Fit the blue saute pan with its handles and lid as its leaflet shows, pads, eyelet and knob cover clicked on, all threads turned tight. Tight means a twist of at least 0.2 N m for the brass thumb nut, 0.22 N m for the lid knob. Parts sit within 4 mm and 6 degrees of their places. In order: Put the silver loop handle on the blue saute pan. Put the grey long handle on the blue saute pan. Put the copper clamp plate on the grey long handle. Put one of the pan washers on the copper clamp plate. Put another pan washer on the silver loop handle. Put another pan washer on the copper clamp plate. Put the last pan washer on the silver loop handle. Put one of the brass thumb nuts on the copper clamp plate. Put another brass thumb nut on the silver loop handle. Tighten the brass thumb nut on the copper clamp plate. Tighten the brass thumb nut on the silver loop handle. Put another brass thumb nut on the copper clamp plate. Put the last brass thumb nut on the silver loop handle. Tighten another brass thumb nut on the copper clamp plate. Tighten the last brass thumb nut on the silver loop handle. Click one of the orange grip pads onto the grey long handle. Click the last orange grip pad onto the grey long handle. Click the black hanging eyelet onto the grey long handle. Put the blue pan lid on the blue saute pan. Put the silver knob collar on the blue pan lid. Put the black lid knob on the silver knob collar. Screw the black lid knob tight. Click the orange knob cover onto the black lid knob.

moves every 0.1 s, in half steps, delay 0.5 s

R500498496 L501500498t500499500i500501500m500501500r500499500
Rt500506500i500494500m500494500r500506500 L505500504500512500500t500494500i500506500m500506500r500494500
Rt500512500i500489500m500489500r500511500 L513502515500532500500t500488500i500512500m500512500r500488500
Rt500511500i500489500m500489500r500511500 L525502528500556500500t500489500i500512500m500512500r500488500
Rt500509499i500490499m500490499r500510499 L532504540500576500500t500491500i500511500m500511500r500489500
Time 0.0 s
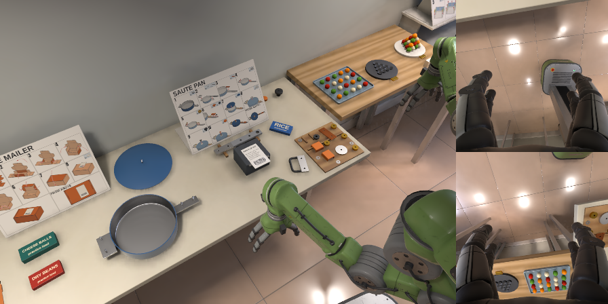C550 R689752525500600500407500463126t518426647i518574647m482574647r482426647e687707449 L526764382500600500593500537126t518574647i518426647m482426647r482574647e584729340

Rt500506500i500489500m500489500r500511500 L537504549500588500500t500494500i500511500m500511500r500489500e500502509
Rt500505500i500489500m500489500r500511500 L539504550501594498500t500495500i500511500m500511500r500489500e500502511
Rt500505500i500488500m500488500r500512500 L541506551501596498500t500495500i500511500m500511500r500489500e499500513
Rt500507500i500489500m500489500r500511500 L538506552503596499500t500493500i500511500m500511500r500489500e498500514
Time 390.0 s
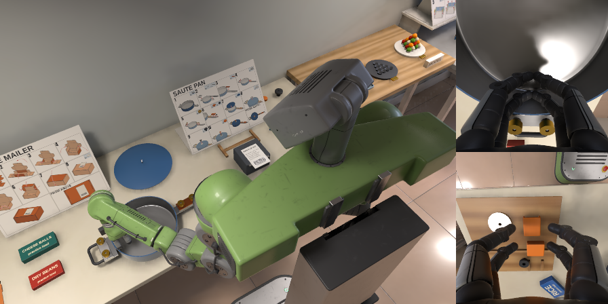C550 R597789496500600500413500450052t518466647i518534646m482534647r482466647e583742422 L390797397500600500555500417000t519508646i518495646m482494646r482506646e459745362

hold
hold
R503512497
R506528496500502500500
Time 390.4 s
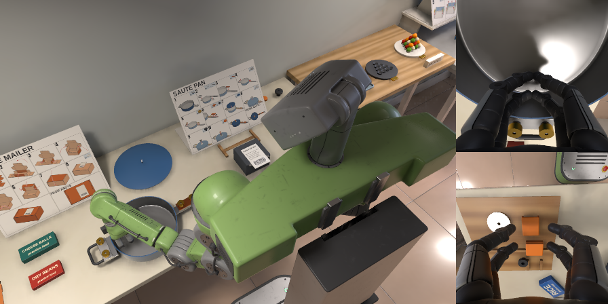C550 R596789496500600500413500450052t518466647i518534646m482534647r482466647e583742422 L392797398500600500555500417000t519508646i518495646m482493646r482507646e460745363

R506536496 L501498498
R503534499
R501532498
R501530498
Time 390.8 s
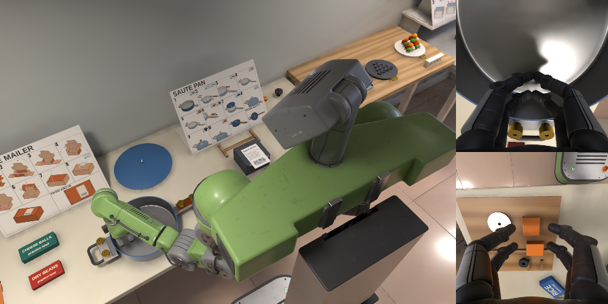C550 R597789496500600500413500450052t518466647i518534646m482534647r482466647e583742422 L393797398500600500555500417000t519508646i518495646m482493646r482507646e461745363

R501518498
hold
hold
Rt500503500i500498500m500497500r500503500
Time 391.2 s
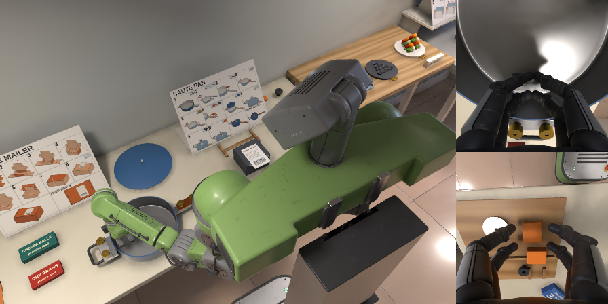C550 R597795496500600500413500451052t518466647i518534646m482534647r482466647e584745421 L393797398500600500555500417000t519508646i518495646m482493646r482507646e461745363

Rt500505500i500495500m500495500r500505500
Rt500505500m500495500 Lm500503499
Rt500506500i500496500m500495500r500505500
Rt500506500i500496500m500494500r500505500
Rt500506500i500496500m500495500r500505500 Li500503498
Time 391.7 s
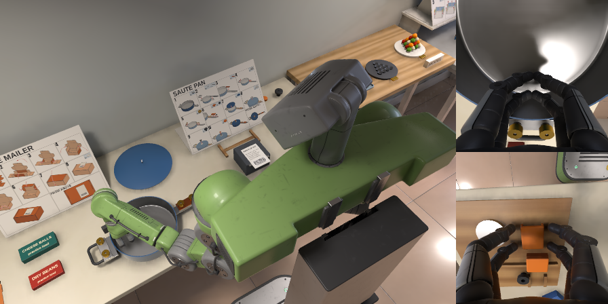C550 R597800496500600500413500451052t518466647i518534646m482534647r482466647e583746420 L393797398500600500555500417000t519508646i518495646m482493646r482507646e461745363

Rt500506500i500496500m500494500r500505500
Rt500501500i500499501m500499500r500501500
Rt500513495i500482495m500481493r500518494
Rt500525489i500465485m500464483r500534484
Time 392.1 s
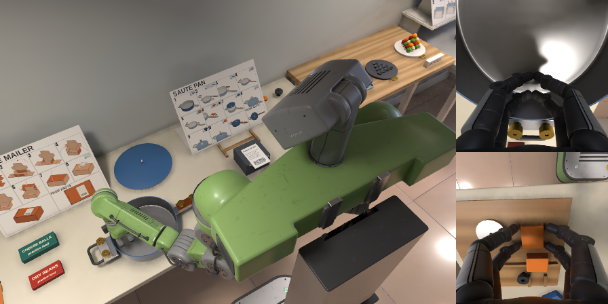C550 R597800496500600500413500451042t518472647i518530646m482529647r482471647e583746420 L393797398500600500555500417000t519508646i518495646m482493646r482507646e461745363

R501498498t500534482i500454474m500453472r500545474
R501490498m500454474 Lm500504499
R501482498t500532483r500543476
R501474498
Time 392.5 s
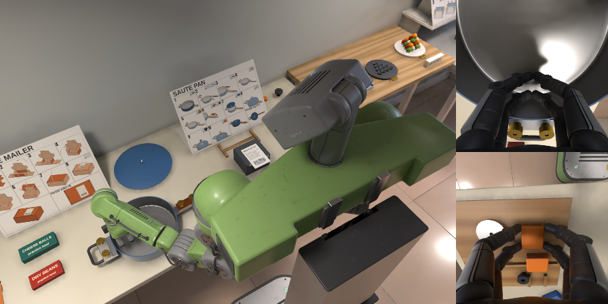C550 R597800496500600500413500451035t518476647i518528647m482526647r482474647e583746420 L393797398500600500555500417000t519508646i518495646m482493646r482507646e461745363

R501468498t500531484 Lr500496498
R501466498
R501470498
R501482498
